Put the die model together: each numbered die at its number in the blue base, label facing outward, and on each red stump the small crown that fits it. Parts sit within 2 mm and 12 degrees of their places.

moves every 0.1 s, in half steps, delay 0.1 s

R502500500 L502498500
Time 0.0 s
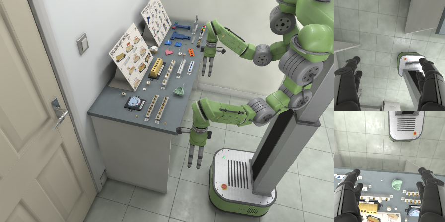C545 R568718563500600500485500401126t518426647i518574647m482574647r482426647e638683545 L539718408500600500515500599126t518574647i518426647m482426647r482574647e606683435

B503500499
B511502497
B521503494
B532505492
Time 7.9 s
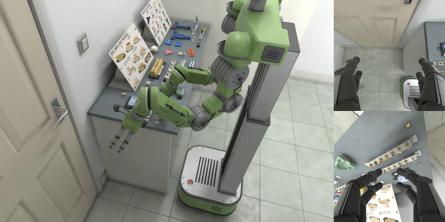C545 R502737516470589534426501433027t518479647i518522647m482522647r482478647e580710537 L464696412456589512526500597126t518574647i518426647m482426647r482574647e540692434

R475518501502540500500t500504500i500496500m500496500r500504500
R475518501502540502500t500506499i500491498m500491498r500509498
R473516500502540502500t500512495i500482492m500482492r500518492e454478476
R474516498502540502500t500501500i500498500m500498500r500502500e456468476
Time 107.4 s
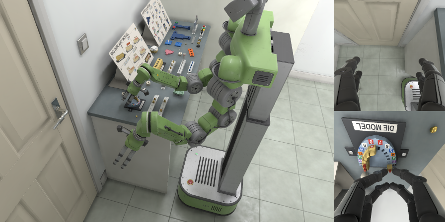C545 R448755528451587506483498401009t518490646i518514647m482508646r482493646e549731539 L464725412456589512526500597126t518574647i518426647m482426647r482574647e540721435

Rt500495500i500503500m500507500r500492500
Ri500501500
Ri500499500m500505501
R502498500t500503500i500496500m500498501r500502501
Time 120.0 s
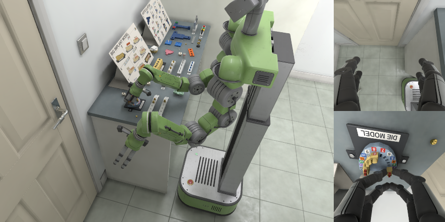C545 R450758527450587504491500400006t518490647i518512647m482505645r482495645e551733539 L464725412455589512526500597126t518574647i518426647m482426647r482574647e540721435

R502490500t500504499i500494498m500496498r500504498
R502484500t500499500i500501500m500501500r500499500
R502480500i500501500m500501500r500499500
R502484500t500498500i500503500m500502500r500498500
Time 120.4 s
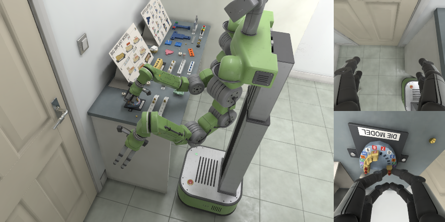C545 R450756527451587505491500400007t518489647i518512647m482507646r482493646e551733539 L464725412456589512526500597126t518574647i518426647m482426647r482574647e540721435

Rt500495500i500505500m500506500r500494500
Ri500503500m500507501r500493501
Ri500501500m500507501
R504498501t500504500i500496500m500498501r500502501
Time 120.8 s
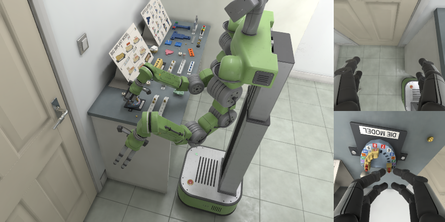C545 R450755527450587504491500400015t518485647i518516647m482512646r482488646e551732539 L464725412455589512526500597126t518574647i518426647m482426647r482574647e540721435

R504494501t500506500i500494500
R502490500m500495500r500505500
R502490500t500506500i500494500m500494500r500506500
R502494500t500506500i500494500m500494500r500506500
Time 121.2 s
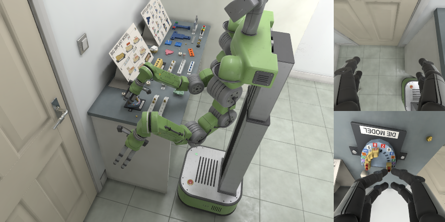C545 R450753527450587504491500400005t518490647i518511647m482509647r482491647e550732539 L464725412455589512526500597126t518574647i518426647m482426647r482574647e540721435

Ri500494500
R502502500t500504498i500494497m500494497r500506497
R502506502t501511495i500484493m500484492r500516492
R503510503t500506497i500492496m500491496r500509496
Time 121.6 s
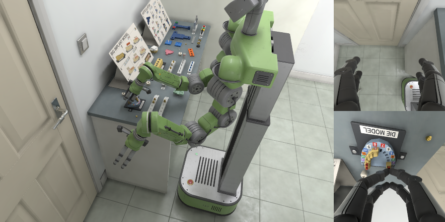C545 R450754527450587504491500400000t518495647i518507647m482506647r482494647e550732539 L464725412456589512526500597126t518574647i518426647m482426647r482574647e540721435

R503512503t500505499i500494498m500493498r500507498
R504514501t500506497i500490496m500490496r500511496
R502514500
R502516500500498500500
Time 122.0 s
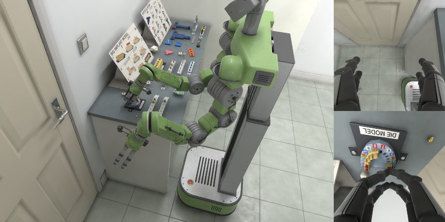C545 R451755527450586505491500400000t518496646i518506647m482506647r482494647e551732539 L464725412455589512526500597126t518574647i518426647m482426647r482574647e540721435

hold
hold
hold
R502510500t501503499i500492497m500491496r500508496
R502504500t501497500i500499498m500499498r500501498
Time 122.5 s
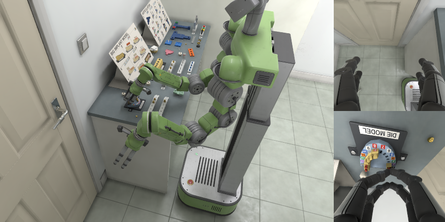C545 R450755527450586504492500400000t518496645i518507647m482506647r482495647e551732539 L464725412455589512526500597126t518574647i518426647m482426647r482574647e540721435

R502500500t501490501i500507500m500508499r500492499
R503496503t501488501i500510500m500511500r500489500
R505486503t500488501i500511501r500490500
R508476502500496500500i500506500m500506500
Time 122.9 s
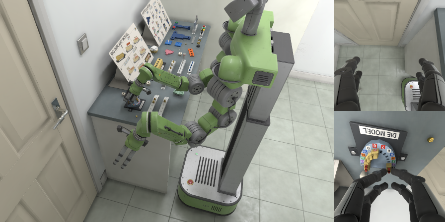C545 R450755527450587504492500400011t519486647i518513647m482513647r482487647e551732539 L464725412456589512526500597126t518574647i518426647m482426647r482574647e540721435

R514476503500488500500t500499500
R519484506500480500500
R525492508500474500500
R529496508500470500500
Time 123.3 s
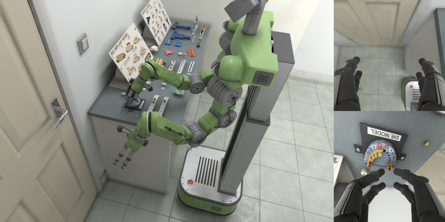C545 R453751528450587499502500400018t518483647i518517646m482517646r482483647e552732540 L464725412455589512526500597126t518574647i518426647m482426647r482574647e540721435

R535500508500466500500
R537500510500462500500
R539500510500460500500
R539498510498460500500
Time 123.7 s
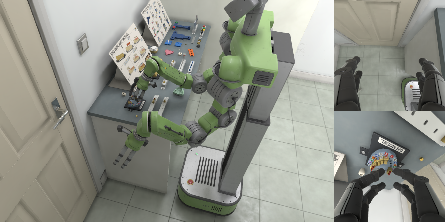C545 R461751529452587485530501405018t518483647i518517646m482517646r482483647e558734544 L464725412455589512526500597126t518574647i518426647m482426647r482574647e540721435

R539500510498462500500
R539498510500462500500
R539500509500460500500
R539498510500460500500
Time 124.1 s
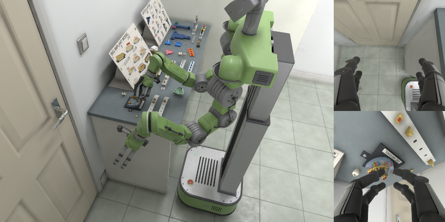C545 R468751530457586474552500415018t518483647i518517646m482517646r482483647e561735547 L464725412456589512526500597126t518574647i518426647m482426647r482574647e540721434

R539500510500460500500
R539500510500460500500
R539500510500460498500
R539498510500462498500
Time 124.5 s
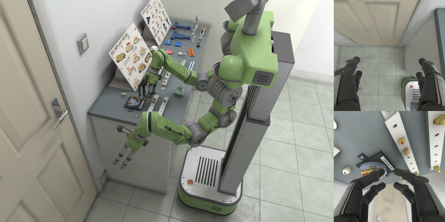C545 R476751532466586463574501433018t518483647i518517646m482517646r482483647e564735550 L464725412455589512526500597126t518574647i518426647m482426647r482574647e540721434

R539498510500462500500
R539498510500460500500
R537500510500462500500
R533502509500466500500
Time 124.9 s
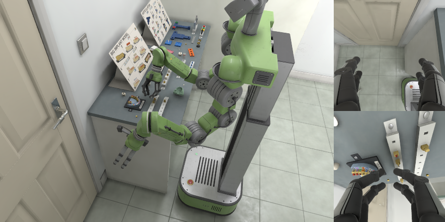C545 R483750534477587455589500455018t518483647i518517646m482517646r482483647e565733552 L464725412455589512526500597126t518574647i518426647m482426647r482574647e540721434

R531510509500472500500
R525518508500476500500
R516530503500484498500
R508538502
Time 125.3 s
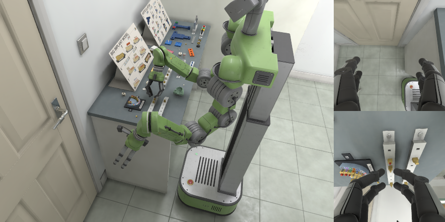C545 R489753535486586452596500473018t518483647i518517646m482517646r482483647e567731553 L464725412455589512526500597126t518574647i518426647m482426647r482574647e540721435

R504534501
R502522500
R502510502
R502504500
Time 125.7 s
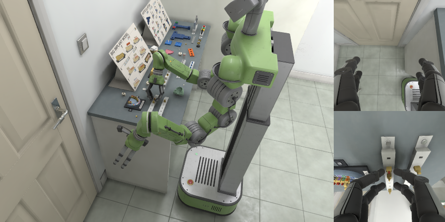C545 R489759535488587452597500475018t518483647i518517646m482517646r482483647e568733552 L464725412456589512526500597126t518574647i518426647m482426647r482574647e540721434

hold
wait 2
Rt500505500i500495500m500496500r500505500
hold
Rt500505500m500496500r500505500
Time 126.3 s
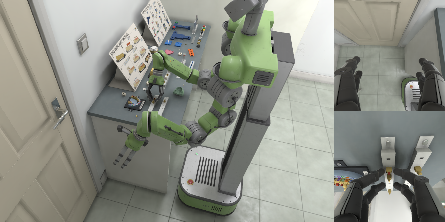C545 R489760535488587452597500474016t518484647i518516646m482517646r482484647e568733552 L464725412456589512526500597126t518574647i518426647m482426647r482574647e540721435

Rt500505500i500495500m500495500r500505500
Rt500500499i500500499r500505500
Rt500499500m500495500r500505500
Ri500500499m500495500r500505500
